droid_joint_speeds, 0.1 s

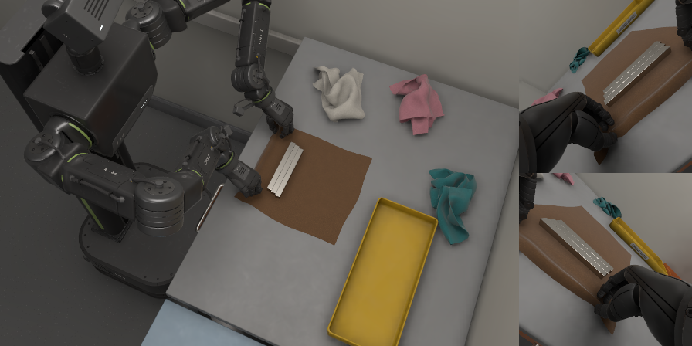R joints 106 11 -122 120 53 -73 122, 435 16 863, 0 0 -100, 100 -2 0, 9, tips 13 30 105, 20 51 106, 5 50 105, -9 34 56, -18 33 50. L joints 101 63 -122 135 38 -64 87, 439 208 863, 0 0 -100, -100 2 0, 10, tips 13 -27 105, 20 -50 106, 6 -50 105, -8 -34 56, -18 -33 50. Torso joints 665. Base. Camera 739 -562 2172, -20 42 -88, 91 41 -1

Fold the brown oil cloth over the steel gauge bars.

[0.00, 0.01, 0.00, -0.01, 0.00, 0.01, -0.02, 1.00, 0.001, 0.016, 0.000, 0.001, -0.015, 0.001, 0.000, -0.014, 0.000, 0.000, 0.000, 0.000, 0.000, 0.000, 0.000, -0.01, -0.05, 0.02, -0.04, 0.02, 0.00, 0.01, 1.00, -0.008, -0.015, 0.000, 0.001, 0.023, -0.008, 0.000, 0.024, 0.000, 0.000, 0.000, 0.000, 0.000, 0.000, 0.000, 0.000, 0.000, 0.000, 0.00]
